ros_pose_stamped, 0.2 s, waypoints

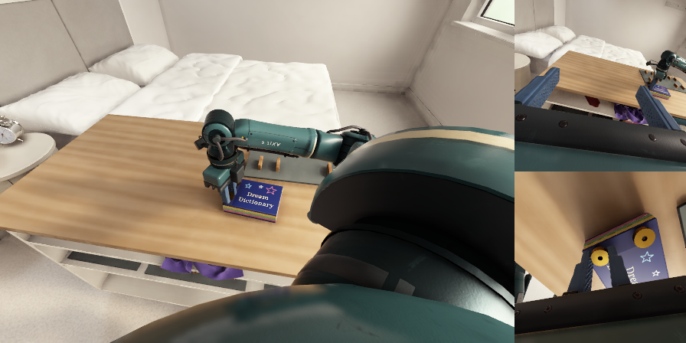R 405 -268 54, -2 0 -100, 30 -95 -1, 22. L 389 371 311, 65 -76 -7, -76 -65 -1, 110. Base. Head -45 44. Camera 87 -58 501, 51 -51 -69, -71 -71 0
right_pose: {position: {x: 0.4052, y: -0.2678, z: 0.0542}, orientation: {x: -0.988, y: -0.152, z: 0.008, w: 0.001}}
right_gripper: {position: 0.0224}
left_pose: {position: {x: 0.3894, y: 0.3715, z: 0.3107}, orientation: {x: 0.663, y: -0.309, z: 0.621, w: 0.282}}
left_gripper: {position: 0.1100}
base: {forward: 0.0000, left: 0.0000, turn_left: 0.000}
head: {pan: -0.786, tilt: 0.767}

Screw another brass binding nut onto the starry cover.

right_pose: {position: {x: 0.4045, y: -0.2676, z: 0.0535}, orientation: {x: -0.956, y: 0.292, z: 0.007, w: -0.003}}
right_gripper: {position: 0.0003}
left_pose: {position: {x: 0.3896, y: 0.3714, z: 0.3107}, orientation: {x: 0.663, y: -0.309, z: 0.621, w: 0.282}}
base: {forward: -0.0001, left: -0.0001, turn_left: 0.000}
head: {pan: -0.784, tilt: 0.767}
